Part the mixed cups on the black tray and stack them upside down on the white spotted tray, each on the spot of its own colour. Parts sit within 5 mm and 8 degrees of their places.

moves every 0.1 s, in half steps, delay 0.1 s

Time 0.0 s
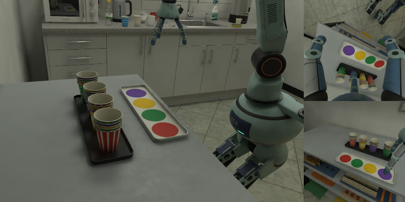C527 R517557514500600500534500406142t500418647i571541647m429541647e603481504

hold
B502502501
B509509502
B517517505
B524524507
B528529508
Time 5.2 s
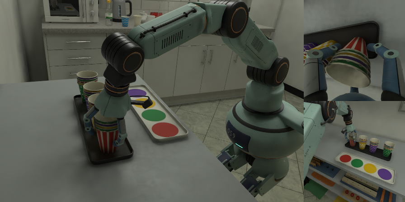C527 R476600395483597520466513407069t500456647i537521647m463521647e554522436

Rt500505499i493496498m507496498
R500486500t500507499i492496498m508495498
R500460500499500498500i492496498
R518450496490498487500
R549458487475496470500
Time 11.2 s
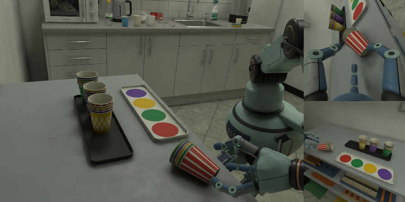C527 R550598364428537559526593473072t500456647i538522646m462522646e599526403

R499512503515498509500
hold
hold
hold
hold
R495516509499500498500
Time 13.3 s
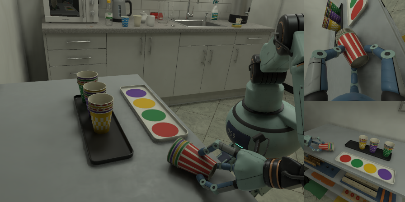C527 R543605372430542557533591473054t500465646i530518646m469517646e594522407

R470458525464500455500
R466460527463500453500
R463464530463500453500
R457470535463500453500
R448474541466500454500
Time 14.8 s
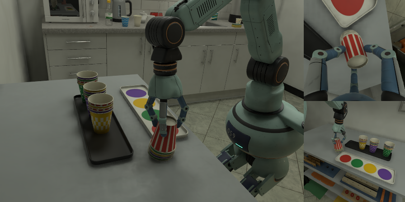C527 R516591394510599490577486437053t500467646i531517646m469517646e573496451

hold
R502498499t500494500i505503500m495503500
R502482499t500492500m495503500
R501466502500506500500
R502470504499528503500i503502500
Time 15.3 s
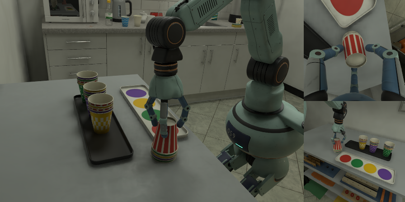C527 R517591394510599491577486437062t500462646i534520646m466519646e573495451

R503482503498552505500m499501500
R505490502497562508500
R506492504494562507500
R506492504492562506500
R506492504492562506500
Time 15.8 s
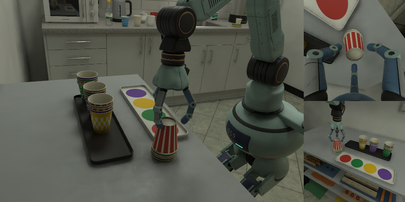C527 R517585394500599486543487411071t500456646i538522646m463521646e579490456

R509492505491562504500
R509494505488562503500
R507494506486562502500
R508496507484562503500
R510496507483560501500
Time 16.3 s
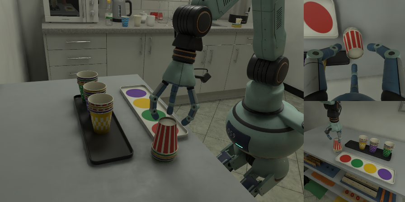C527 R519583395486597480487478403071t500456646i538522646m463522646e587485461

R510496507480560500500
R509496505480558500500
R509496505480554500500
R507498506482544499500
R504500505488528499500
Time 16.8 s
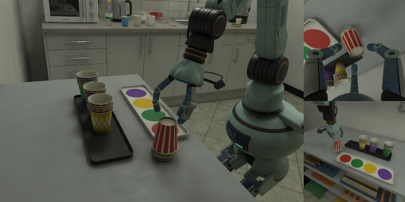C527 R521582397473593475440463429071t500456646i538522646m463522646e594482467

R501500502496514500500
hold
R500500500500500500500
hold
R500504500t500501500i499499500m501499500
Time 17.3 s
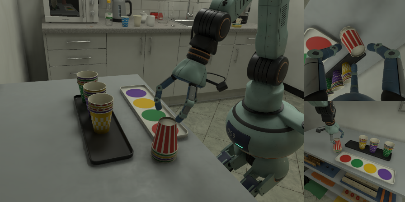C527 R521582397469591474431460440071t500456646i538522646m463522646e595481468

R499522498t500500501i500500501m500500501
R498538496t500504500i496498500m504498500
R498540496t500505500i496498500m504498500
R502534499t500505500i496498500m505498500
R503518501t500505500i496498500m504498500
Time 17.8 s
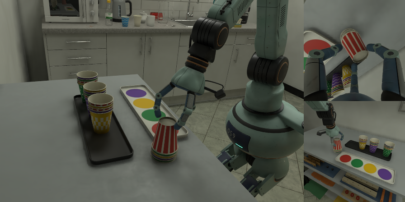C527 R521587397469592474431460440067t500458647i537521646m464521647e592483465

R500504500i496498500m503498500
Rm503498499
Rt500502499i497498499m504498499
R500498500
R500478500
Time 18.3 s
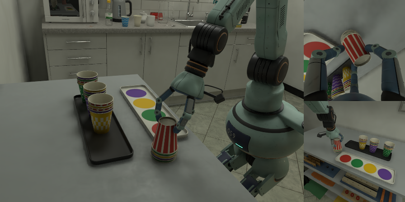C527 R521590397469591474431460440057t500465646i533519646m468518646e592483465

R500452500
R502422499500504500500
R502404504500508500500
R503406525500510500500
R503428549499510498500
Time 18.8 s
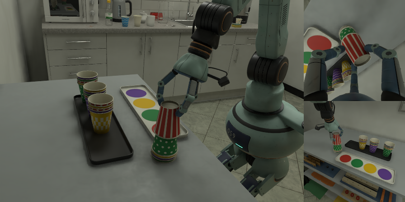C527 R521578397469591474430459441056t500466646i533518646m468518646e597481470

R505476573499510498500
R506526590502512499500
R505554592503512501500
R504564586501510502500
R506576570500510500500
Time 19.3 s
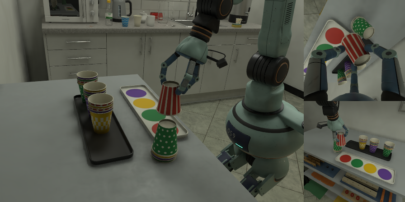C527 R523570414467591477424460449055t500466646i533518646m469517646e608478479

R505582550502510499500i497500500
R502568528502508499500
R501548511
R501526502500502500500
R500508500
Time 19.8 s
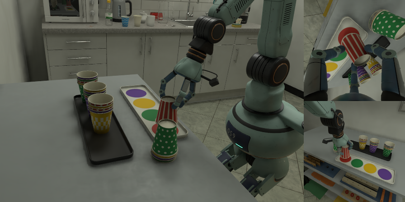C527 R524590429465592480420460455055t500466646i532518646m469517646e605478476

hold
hold
R500514500499500503500
R499528498497500503500
R499530498496500502500
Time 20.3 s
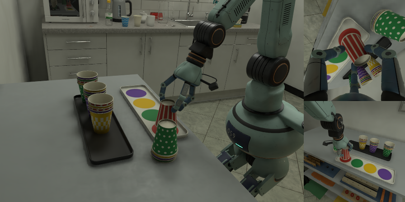C527 R524592429464591480421459455055t500466646i532518646m469517646e604479476

R500522500t500499500
R503512501t500498501i499500500m501500500
Rt500495501i502502500m497502500
R500500500t500493501i504503501m495503501
Ri504503500m495504500
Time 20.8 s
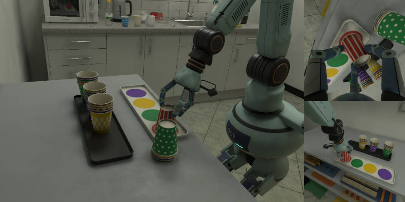C527 R524597429463590478421457456059t500462646i533519646m467518646e601479474

hold
Rm499501500
hold
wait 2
R499480498500498500500
R499460492502494499500
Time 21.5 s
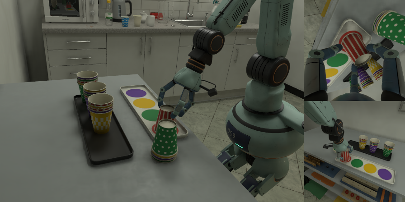C527 R524597429464591478421458456068t500458647i537521646m464521647e601479474

R498442472502490499500
R496436449502488499500t500498500i501501500m499501500
R494454424502486499500
R493478407502484499500t500499500
R492496405500484500500
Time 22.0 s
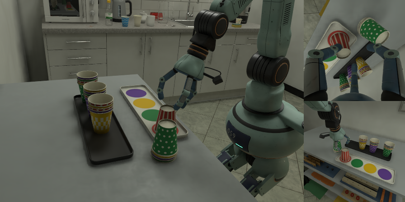C527 R523583415466591476426459447070t500457647i537522646m463521647e604479476

R493504413500486500500m499500500
R496504434499490498500
R498502457
R499500478498498501500
hold
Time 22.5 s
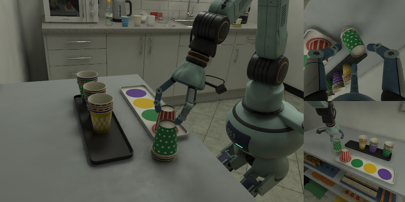C527 R521584397469592474430460440070t500457647i537522646m463521647e594482467

R500500500
hold
hold
hold
R501522502
R501540502t500505500i496498500m504498500
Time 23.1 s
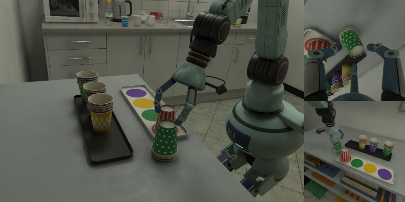C527 R521584397469591474431459440070t500457647i537522646m463521647e594482467

R500542500
R500532500500498500500t500505500i496497500m504498500
R500518500t500505500i496497500m504497500
Rt500502500i499499500m502499500
Rt500503499i496498499m505497499
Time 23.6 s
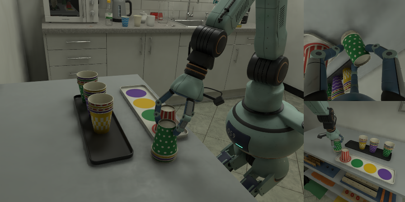C527 R521592397469591473431459440060t500462647i534519646m466519647e591483464

Rt500502499
R500496500t500503499i495497499m505497499
R500476500m505498499
R500452500500502500500
R503424501500506500500t500501500
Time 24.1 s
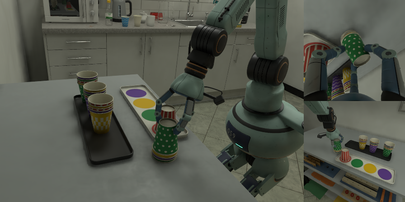C527 R521592397469591473431459440055t500466646i533517646m468517646e592483465

R502404504500510500500
R498402525502514499500t500498501i498501501m502501501
R493418552501516497500
R488454580499516498500i497501500m502501500
R486488599500516500500
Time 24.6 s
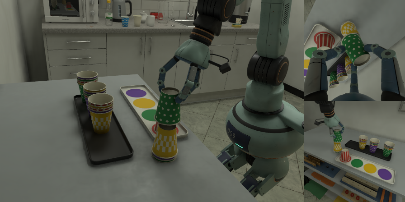C527 R521568403467592477425460447056t500466646i533518647m468518647e601479474

R485506606503516501500i496500500m503500499
R485512606503516501500i496500500
R485516608502518499500m504500499
R485520608502518499500
R487534601503516501500i496499499
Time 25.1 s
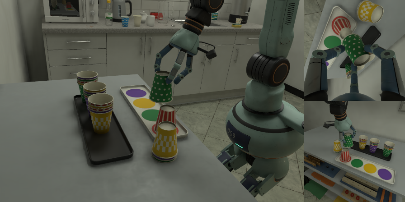C527 R517568431464592481418460459056t500465647i532518647m468518647e612477480

R488552589501516502500m504499499
R491574561501516502500
R496588535502514499500i495499498
R500576513502512499500m504499499
R499552503501508502500m505499499
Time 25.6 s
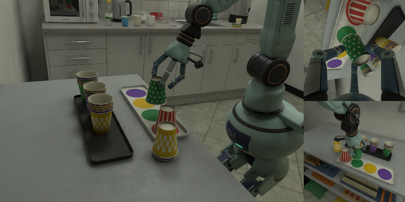C527 R515583451462591487413460471055t500465647i531518647m468518647e610478477

R500526500
hold
hold
R502500499
Rm506499499
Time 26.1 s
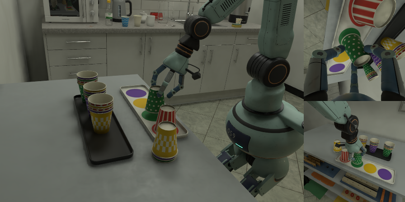C527 R515590451461591488413459474055t500465647i531518646m469518647e605478476

R500500500i496499500
hold
R500504500
R499518498499500503500
R497530497497500503500i495499499
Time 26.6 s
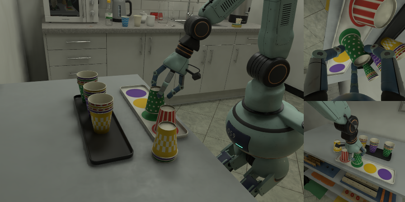C527 R515591451460591488413459474054t500465647i531518647m470517646e605478476

R497530499
R500520500t500493500i501503499m498504500
R502510499i502504499m497504500
Ri503504499m496505500
Ri504502500m496503500
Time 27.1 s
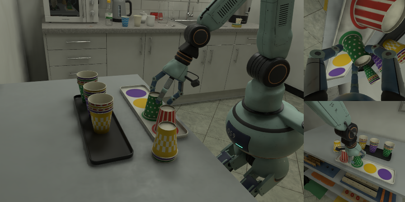C527 R514597451459590487413457474060t500460647i532520646m468520647e601479475

Rm497500500
hold
hold
Rm499500500
Rm499500500
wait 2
R500480500500496500500
R500456496500492500500
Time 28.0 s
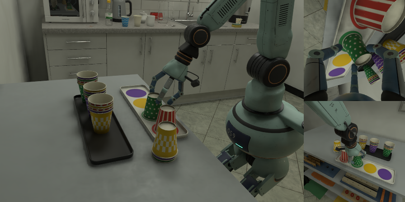C527 R514596451460591487413458474067t500458647i535521646m464521646e601479475

R503434479502486499500
R507428457502482499500t500498500i502500500m499501500
R510448430502482499500
R511478409501482497500
R513502398501480497500
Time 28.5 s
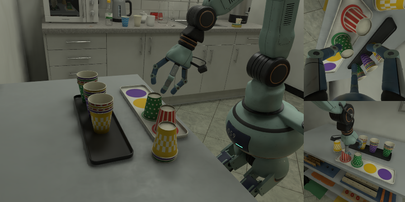C527 R516581439462591483418458462069t500457647i537521646m463522646e609478478

R514510395499478498500m499500500
R514512395497480499500
R514514397497480499500
R514514401500480500500
R513512408500482500500
